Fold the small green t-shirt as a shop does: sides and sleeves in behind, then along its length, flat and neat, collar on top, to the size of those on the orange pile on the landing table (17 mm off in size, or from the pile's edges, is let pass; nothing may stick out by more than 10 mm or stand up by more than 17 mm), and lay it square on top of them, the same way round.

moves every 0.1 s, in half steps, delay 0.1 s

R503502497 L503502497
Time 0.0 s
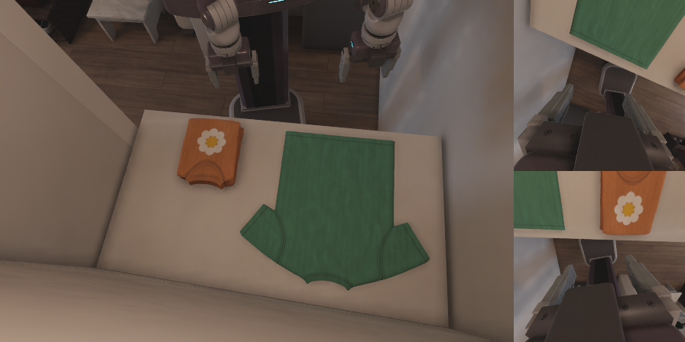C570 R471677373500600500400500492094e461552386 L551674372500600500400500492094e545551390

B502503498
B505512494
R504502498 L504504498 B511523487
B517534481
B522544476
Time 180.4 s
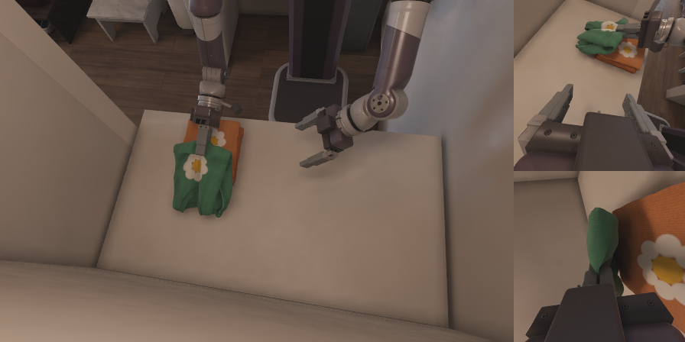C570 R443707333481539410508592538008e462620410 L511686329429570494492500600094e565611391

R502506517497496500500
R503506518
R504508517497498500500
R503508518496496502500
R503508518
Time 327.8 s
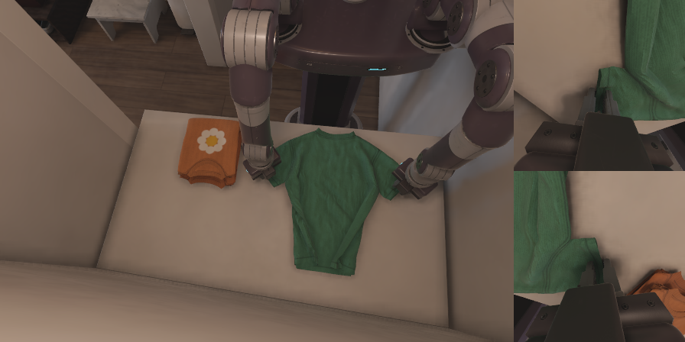C570 R487730327501600507416505446017e489606341 L585730315501600507437495578018e585604316

L498504506
R505506504502500501497 L496504505503502500496
L496504505
R503506505500500500497 L496506505500500500497
R505506507 L496504505
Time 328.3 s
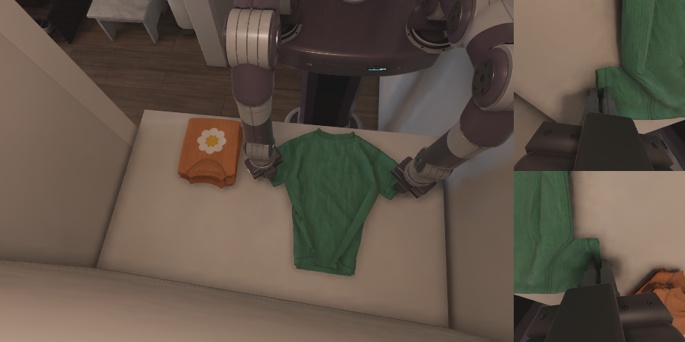C570 R488730328501600507416504446006e490606341 L584730316501600507438495578005e585604316

R503506505500500500497 L496504505500500500497
R503504505
R502506504 L497506503
hold
hold
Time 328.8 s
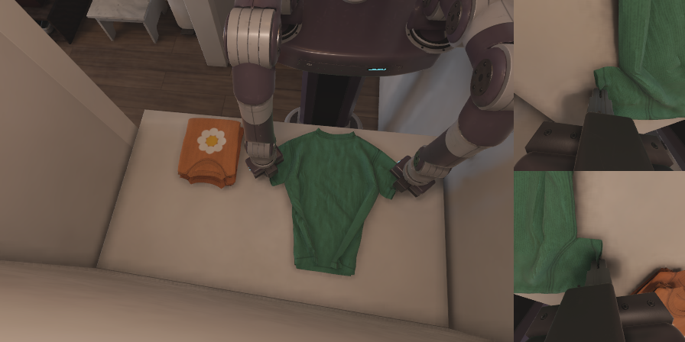C570 R489730328501600506416504446002e491606342 L583730316501600507437495578002e584603316

R502506504502500501506 L500506503500500500506
hold
L500504503
R500506503501498498500
hold
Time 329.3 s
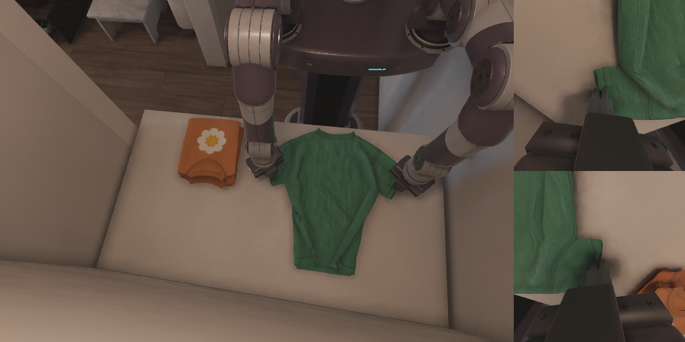C570 R489730328500600506416504446003e491606342 L583730316501600507437495578003e584603316

hold
hold
R500498503500502500500
R499492504503504500500
R499488504503506500500
R497484503503506500500
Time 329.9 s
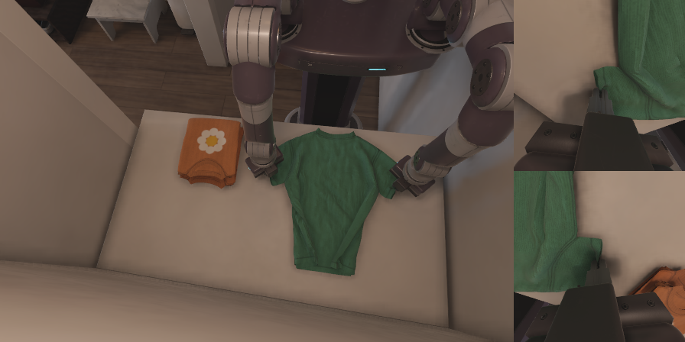C570 R489729328501600507416505447003e490605342 L583730316501600507437495578003e584603316

R497482503504506501500
R500482503504506501500
R502480504503508500500
R502478504503510500500
R503478503502510501500
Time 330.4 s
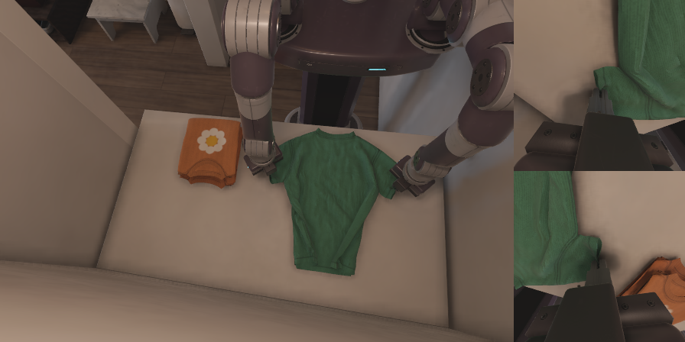C570 R488724329501599510412506452003e490600343 L583730316501600507437495578003e584603316

R506478502502512501500
R507476504502512501500
R511476506504512501500
R515476504504514501500
R514476501502514501500
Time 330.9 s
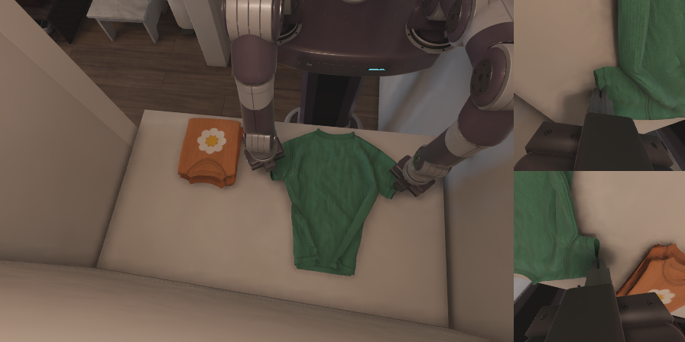C570 R490717330501599512408506462003e492595346 L583730316501600507437495578003e584603316

R516476503502514501500
R517478504502516501500
R517478504502516501500
R519480505502516501500
R522480505502516501500
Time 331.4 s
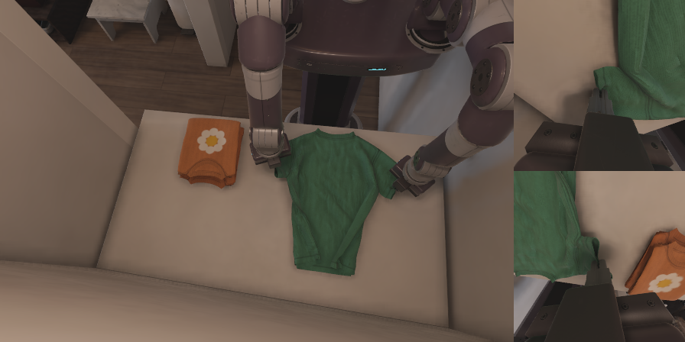C570 R494710330501599513403504476003e495589349 L583730316501600507437495578003e584603316

R524480502502516501500
R527480502502516501500
R529482503502516501500
R529484503499516502500
R529488503499516502500
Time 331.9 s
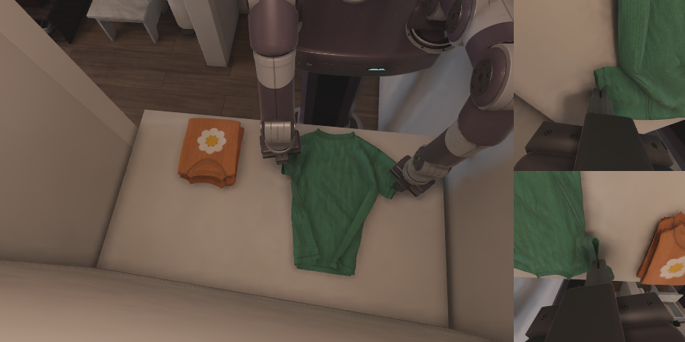C570 R502704331501599514400503492003e501584352 L583730316501600507437495578003e584603316

R529492503500516503500
R529496503500516503500
R527498502500516503500
R527500502501516506500
R528500500499516507500
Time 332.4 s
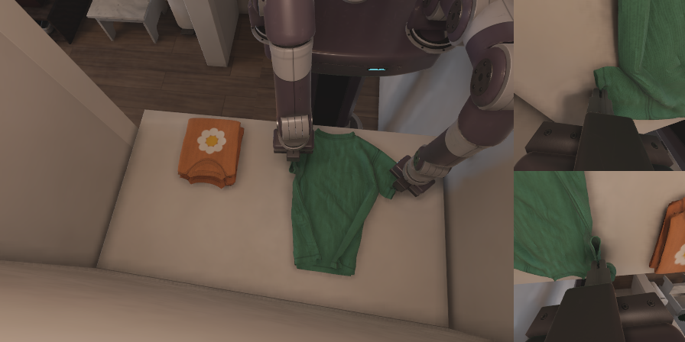C570 R509702331500599514400500506003e505583353 L583730316501600507437495578003e584603316

R528500500499516507500
R527502502501514506500
R526502500501514506500
R527502499502516507500
R527502499501516508500
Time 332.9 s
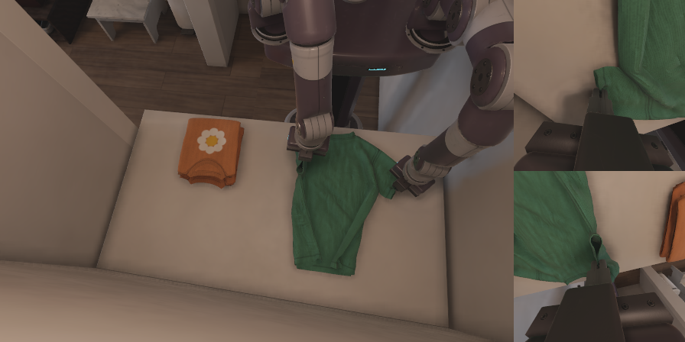C570 R517702331495599514403492521003e512584353 L583730316501600507437495578003e584603316

R528504497499514507500
R528506497499512507500
R528508497500512510500
R528512500500510510500
R528516497498510509500
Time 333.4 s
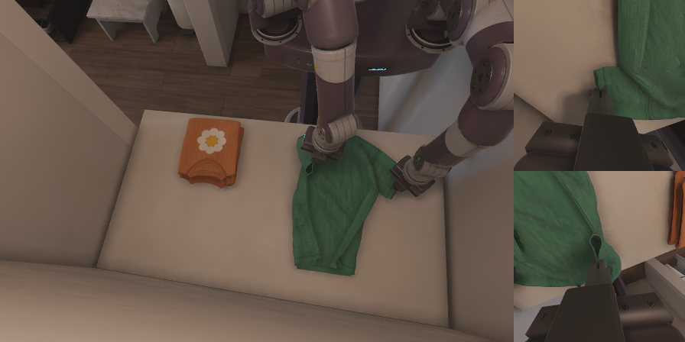C570 R523703330489598516407484532003e518586353 L583730316501600507437495578003e584603316

R525518497499512507500
R525518497499512507500
R524518499499510507500
R521516499499508507500
R520516498499508507500
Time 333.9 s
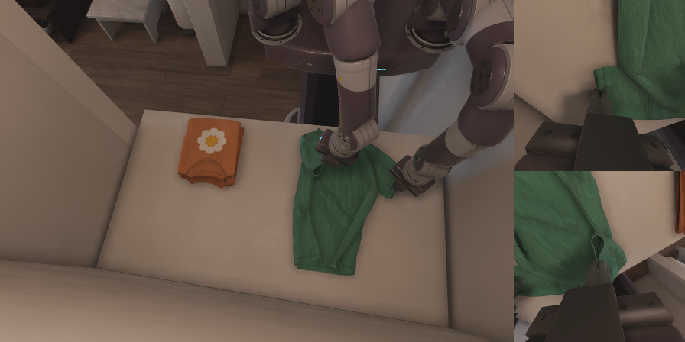C570 R530707329482597517412477541003e525592351 L583730316501600507437495578003e584603316

R517518498499506507500
R516520500498506506500
R516518500498506506500
R514518499498506506500
R511518499499506504500
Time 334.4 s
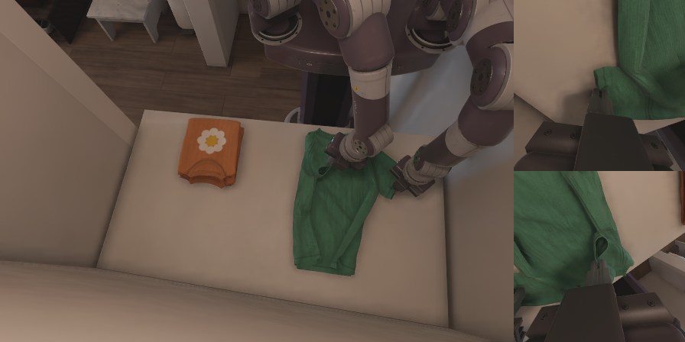C570 R535712329477596517416472547003e530597349 L583730316501600507437495578003e584603316

R510518500499506504500
R510516500499504504500
R507514501499504504500
R506508499
hold
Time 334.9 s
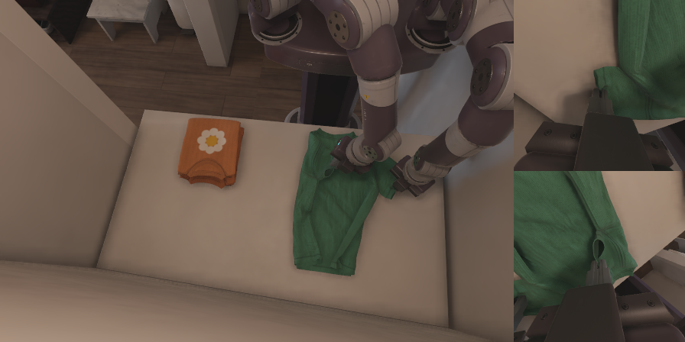C570 R538716328473595517420468551003e534602348 L584730316501600507437495578003e584603316

hold
R499502502
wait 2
R504504501498500499500
R510506500497500497500
R513508500495502496500
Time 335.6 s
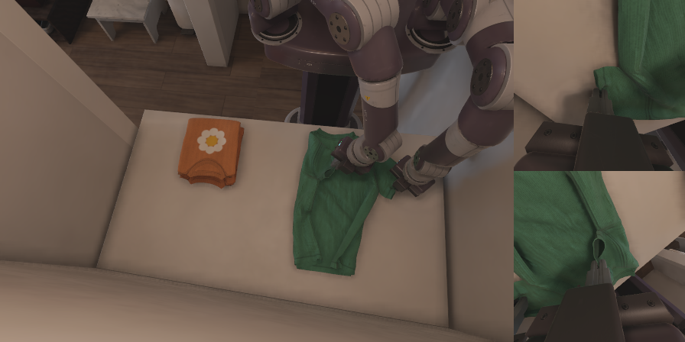C570 R539716328473595517420468551003e534603348 L583730316501600507437495578003e584603316

R513510500494502495500
R514510501494502495500
R514510501494502495500
R516512500492504494500
R514512499492504491500
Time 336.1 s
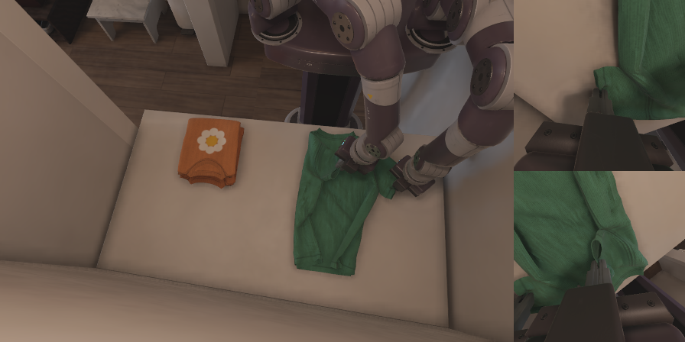C570 R542719328477597513420474554003e536603349 L584730316501600507437495578003e584603316

R513512500492502491500
R512512502494502492500
R510512500492504494500
R510512500492504494500
R510512500495502493500
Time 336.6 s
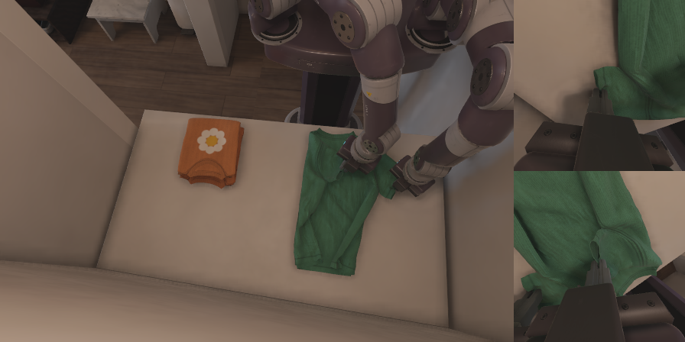C570 R546722328485599506420484558003e536604350 L584730316501600507437495578003e584603316

R507510501495502493500
R504508501494502495500
R503508500495502496500
hold
hold
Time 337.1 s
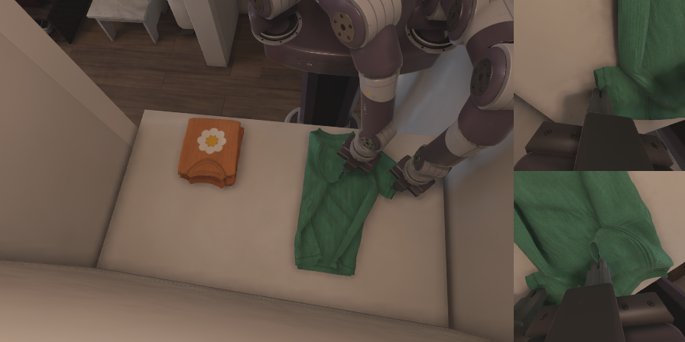C570 R547724327489599502421490560003e536604351 L583730316501600507437495578003e584603316

hold
R502502501
R504504501500500500511
R507504498
R508502496500500500513
R509500495
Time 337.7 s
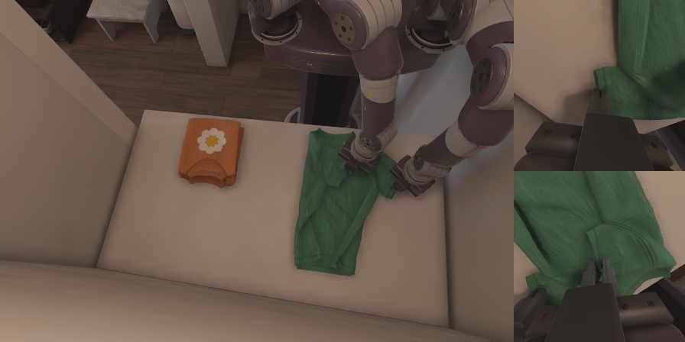C570 R548725327489599502421490560014e536605350 L584730316501600507437495578003e584603316

R511496496498500499504
R508486496
R506478499500500500500
R502470501
R497464500500500500530
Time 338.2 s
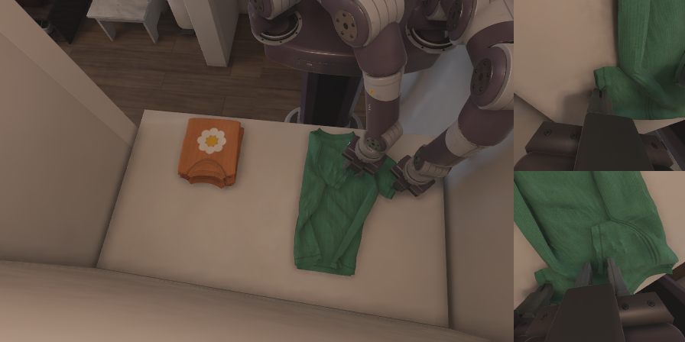C570 R551721326490599502421491560030e536602352 L584730316501600507437495578003e584603316

R492472501501496498500
R487482500503492497500
R484486497501490496500
R481486498501490496500
R478482498502488494500
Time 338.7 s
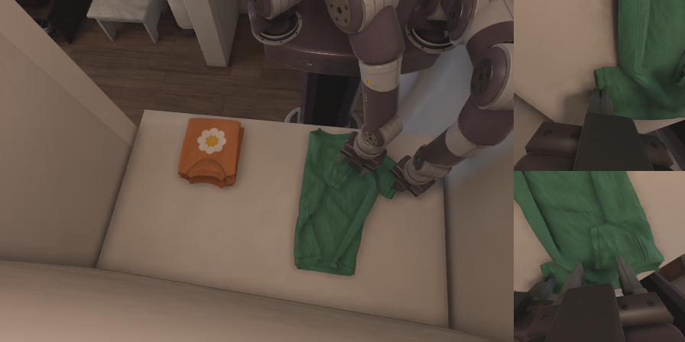C570 R548715326492600502418492556060e533597353 L584730316501600507437495578003e584603316

R477482497504486493500
R474482497502484491500
R471484497502484491500
R468486497504484493500
R465490495502482494500
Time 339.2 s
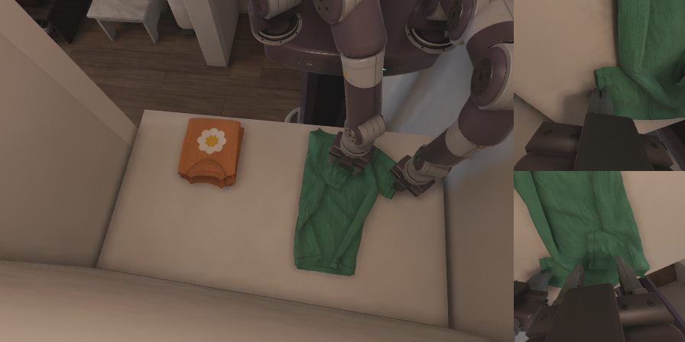C570 R542709325499600503411498545060e526592352 L584730316501600507437495578003e584603316

R463494495501482496500
R461498497498480499500
R460500498497480500500
R458500497499480502500
R457498496499478502500
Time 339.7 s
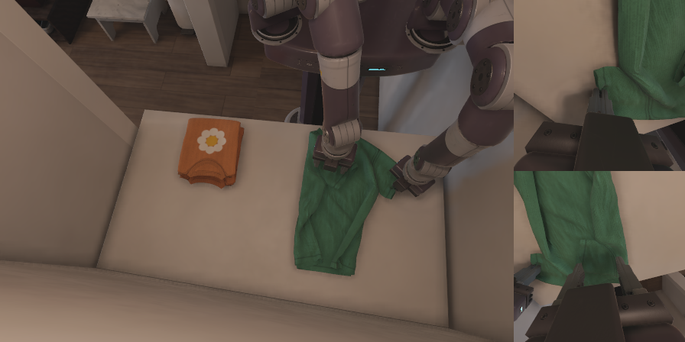C570 R532708323502600504404501528060e518589352 L584730316501600507437495578003e584603316

R457498496497478503500
R456500497496480502500
R456500497497482500500
R456500497499482502500
R458500497499482502500
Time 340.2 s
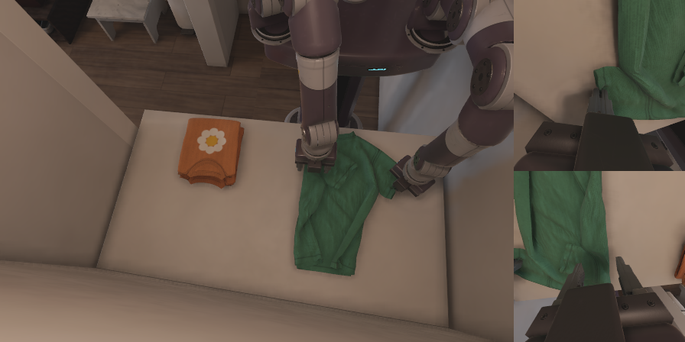C570 R520707322501600502400501509060e511588351 L584730316501600507437495578003e584603316

R460502498499482502500
R460502498497484500500
R463500498497486500500
R467500499499488502500
R470502499499488502500
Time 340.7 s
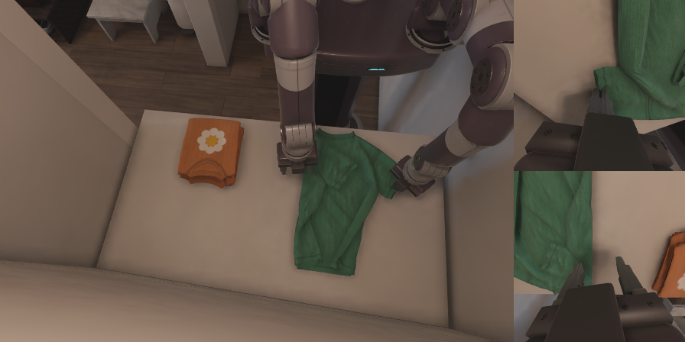C570 R509707321501600500400501494060e505587351 L583730316501600507437495578003e584603316

R476502498499490502500
R487502500
R496500502
hold
hold
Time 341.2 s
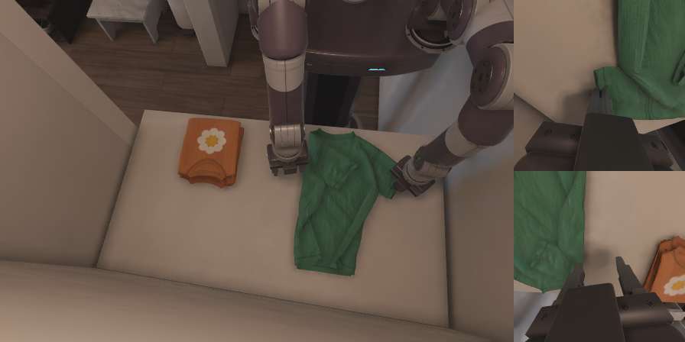C570 R504707321501600500401501487060e502587351 L584730316501600507437495578003e584603316

R494500498500496500500 L499500502503498500500
R488500498498494499500 L500494503504496498500
R484498497497492497500 L500488503503494500500
R481496498497492497500 L500484503503492500500
R480496496498492496500 L499484502504492498500
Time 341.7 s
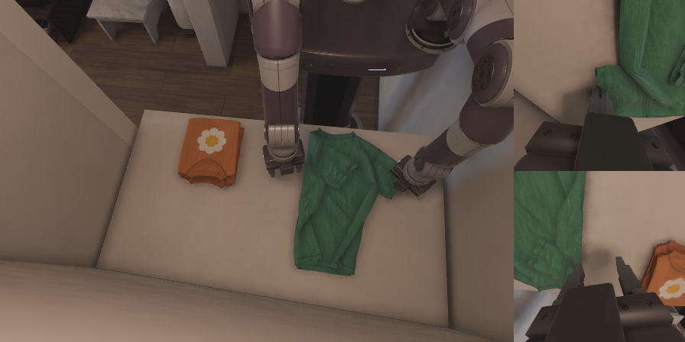C570 R502706320502600499402502482060e500587351 L583728316501600509435494575003e584602317

R478496498498490496500 L499484502504492498500
R477496497498488496500 L500484500504492498500
R474496497498488496500 L500482503504490498500
R473496496498488496500 L499482504503490500500
R473494496498486496500 L496482505501490498500
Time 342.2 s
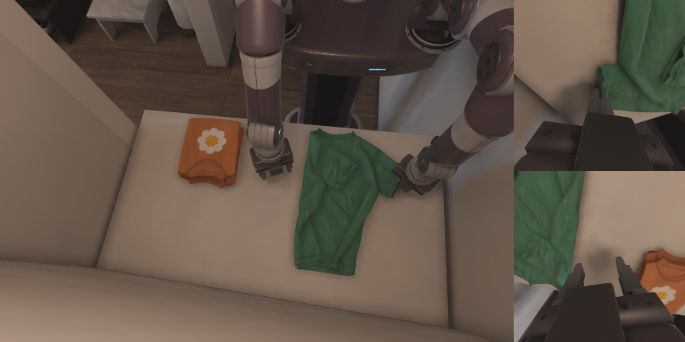C570 R495705319506600498404505472060e495586352 L583723316502599512428493570003e584598318

R471494494497486497500 L495480503501488498500
R470494496497486497500 L493480505501488498500
R470494496498486496500 L492480506501488498500
R469494493498486496500 L491480505501488498500
R468494495497486495500 L488480505503486497500
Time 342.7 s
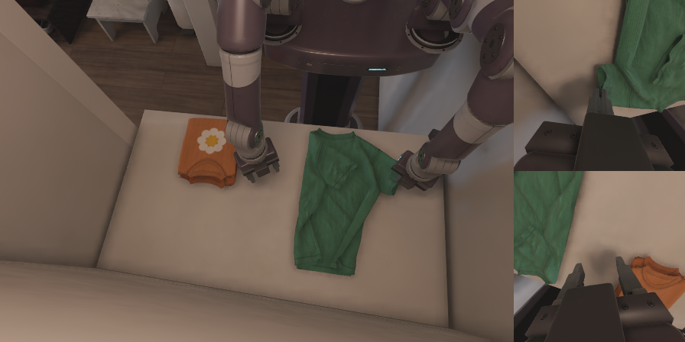C570 R488703317511599497409509460060e489586353 L582717318502599514421493561003e583593321

R469494493497486495500 L488480505503486497500
R470494496498486496500 L486480507501486498500
R470494496498486496500 L486480507501486498500
R473494496498486496500 L485482509501486498500
R473496496498486496500 L484482507501486498500
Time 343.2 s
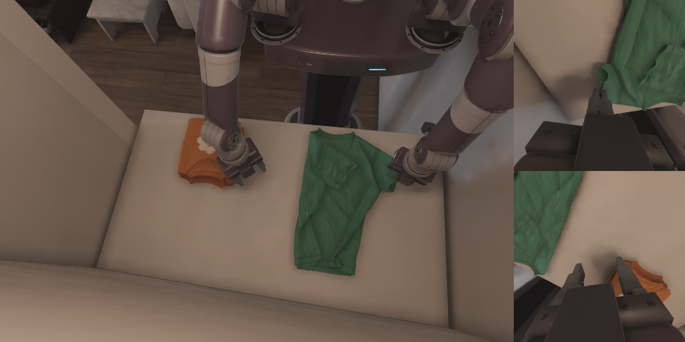C570 R479701315516599496416512447060e483587354 L578711319502599515414494550003e580588325

R473496496498486496500 L481480508501484498500
R474496494497488497500 L480480509501484498500
R477496497497490497500 L478480511500484497500
R478496498498490496500 L476482511500484497500
R478496498498490496500 L474484510498484499500
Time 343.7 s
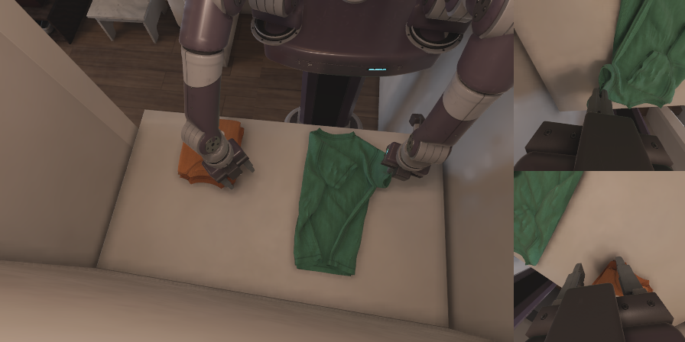C570 R472699313521598496424514437060e477588354 L572705321503599516407497536003e576582330

R481496498498490496500 L474486510500484500500
R484498497498492499500 L474490510501484498500
R488498498498494499500 L474492510500484497500
R493498499 L472496508498484496500
L475500508499484494500
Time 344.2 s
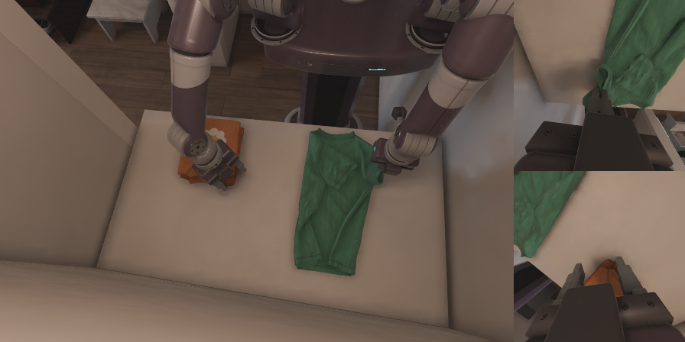C570 R468698312524597497428515432060e474589354 L565702323503599516403499523003e572580333

L475502508499486494500
R502502501 L475500508498486493500
L475500508498486493500
L475500508498486493500
L474502507498486493500
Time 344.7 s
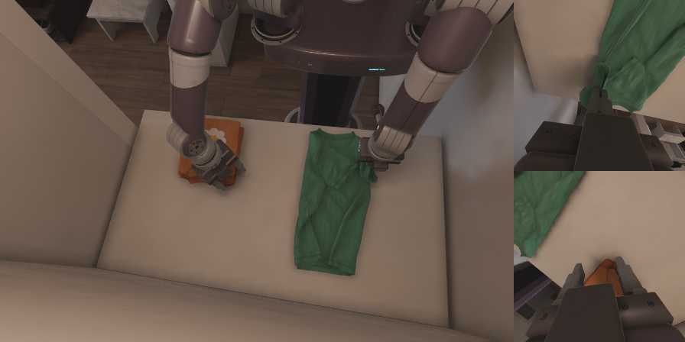C570 R468698312524597497428515432060e474589354 L558702325508599515401507508003e564580336

L474502507498484493500
L474502507498486493500
L474502507498486493500
L474506507499488492500
L472510506498488490500
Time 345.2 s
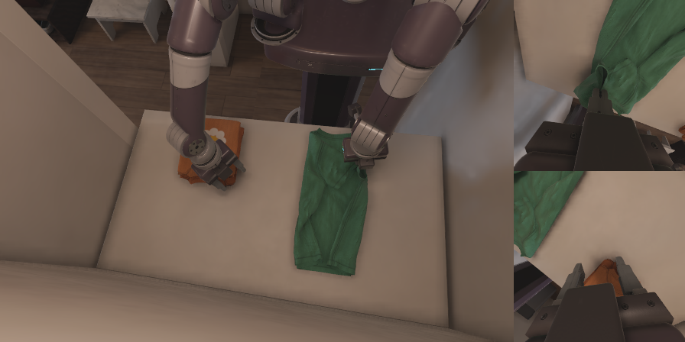C570 R468698312524597497428515432060e474589354 L551702327513598514401513496003e559581338

L472514506496488492500
L473516504496488492500
L475518505496490492500
L475518505496490492500
L478518505496490492500
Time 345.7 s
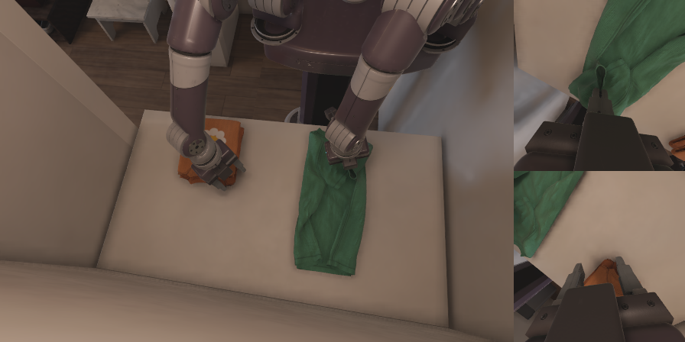C570 R468698312524597497428515432060e474589354 L544706328520597513403522486003e551586340

L479518504496490492500
L481520505497492495500
L481522505497492495500
L483522504497492495500
L486522504497494495500
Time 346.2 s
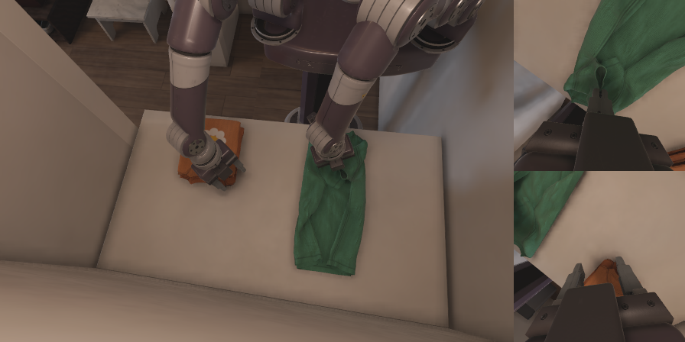C570 R468698312524597497428515432060e474589354 L538711329526596512407528477003e544592340

L485522506495494496500
L483522504495494496500
L485520503496494499500
L485516503495496503500
L486514504493498505500
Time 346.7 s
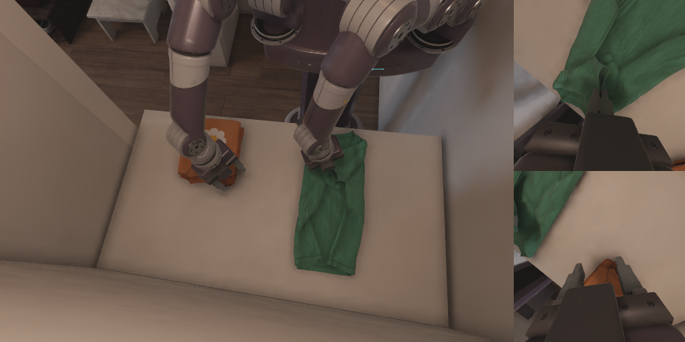C570 R468698312524597497428515432060e474589354 L534716329528595510409530471003e539598341

L486514504495498506500
L486512504495496506500
L486510504495496506500
L487510503495498506500
L490510502
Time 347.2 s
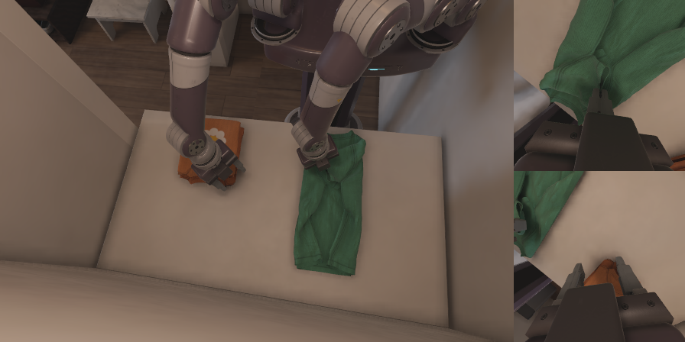C570 R468698312524597497428515432060e474589354 L530719330523597506409524467003e537600342

L495506503497500503500
hold
hold
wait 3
R503500500 L501502498
hold
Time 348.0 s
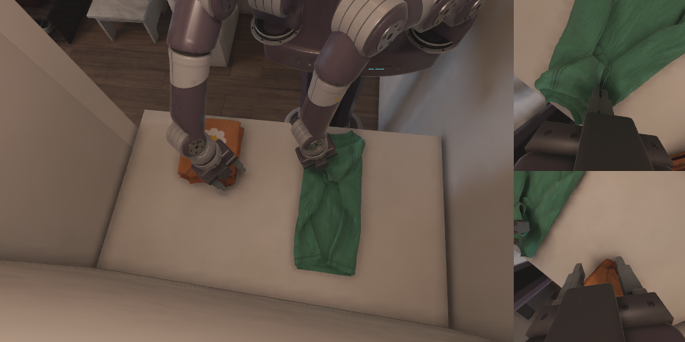C570 R468698312524597497428515432060e474589354 L529720330521598505408522467003e536600343

hold
hold
L500502503499498502500
L497504503497498503500
L495506503496498505500
L493508502495498506500
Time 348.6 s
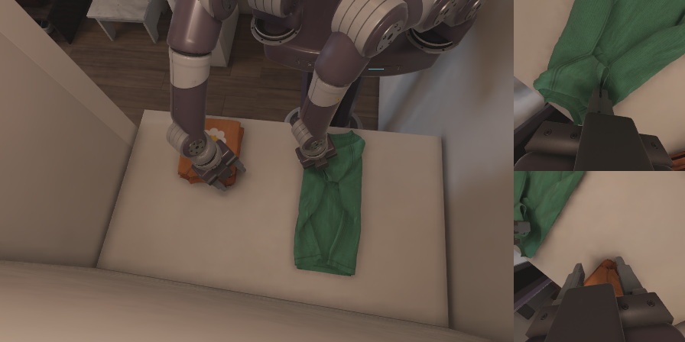C570 R468698312524597497428515432060e474589354 L528721330520598504408520466003e536600343

L490508502495496509500
L492508504495496509500
L493508502496498507500
L493508502496498507500
L495508503
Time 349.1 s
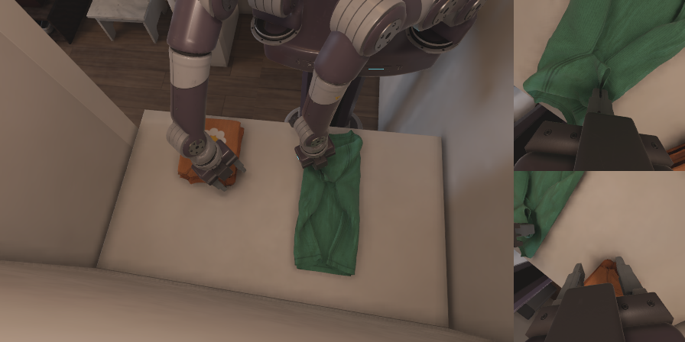C570 R468698312524597497428515432060e474589354 L526723331513599500408512463003e535600344

L495506503496498505511
L493504499
L491504498499500502523
L488500498
L488494498500500500519
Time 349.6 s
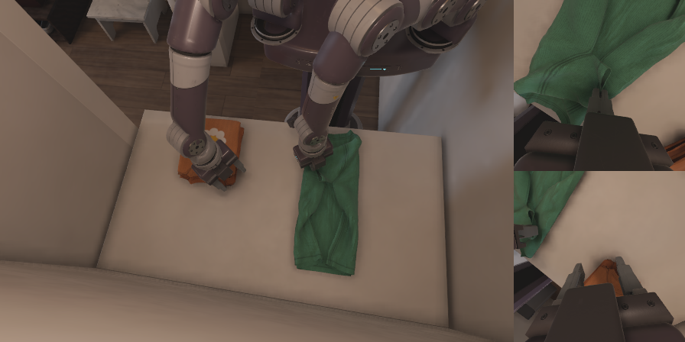C570 R468698312524597497428515432060e474589354 L524724331511599498408509461011e535601344

L491486498
L494478501
L499470502
L504464501500500500540
L511472499502504501500
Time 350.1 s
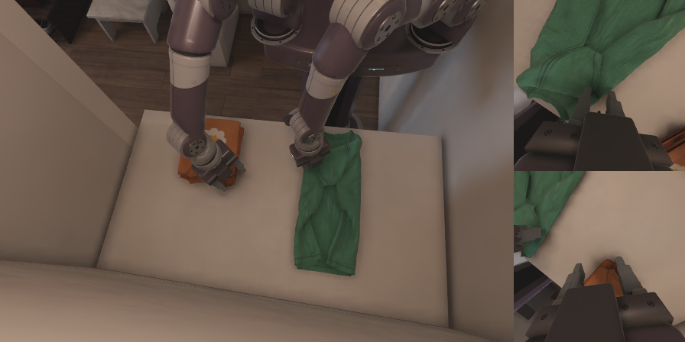C570 R468698312524597497428515432060e474589354 L521719330511599498408509461030e535597346

L515484497503508503500
L521488496505510504500
L522486495503512505500
L527486496503514505500
L529484496503516505500
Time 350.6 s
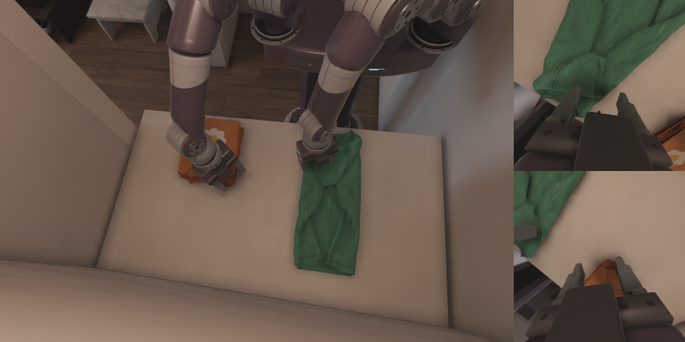C570 R468698312524597497428515432060e474589354 L526713329507600500405507468070e540591345

L532484495506516505500
L533484494506518505500
L536484494505518507500
L539484493505520507500
L541486495505522504500
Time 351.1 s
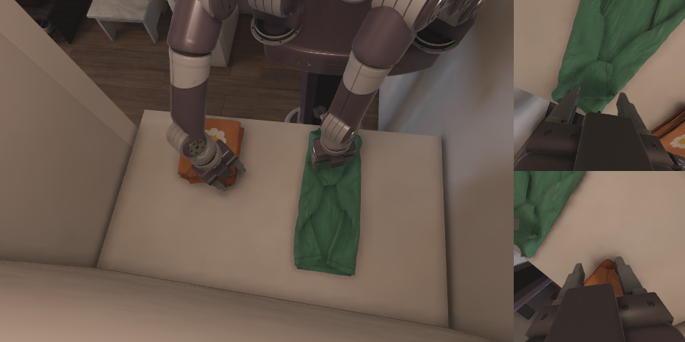C570 R468698312524597497428515432060e474589354 L534708327502600504401503484070e549586342

L542488493503522503500
L542490493499522502500
L542490493497524500500
L543490494497524500500
L545492493497524500500
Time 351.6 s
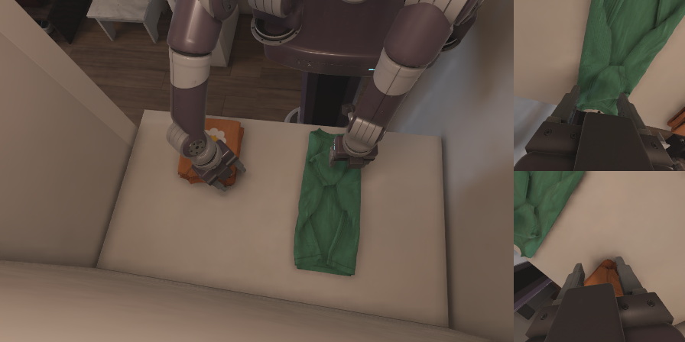C570 R468698312524597497428515432060e474589354 L545705325500600505400500505070e557582339

L545492493498524499500
L545492493498524499500
L542492493497522500500
L542494493496522499500
L542494493496520499500
